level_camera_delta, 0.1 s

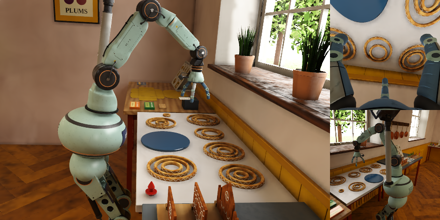R 182 348 1486, -1 100 -1, 24 1 97, 142, tips 0 -88 142, 75 43 144, -75 44 143. Base. Camera 1359, 1 28 96, 100 -5 0

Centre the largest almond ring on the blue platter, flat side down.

R521519545500507499500t500499499i503502498m498502499 B500500500
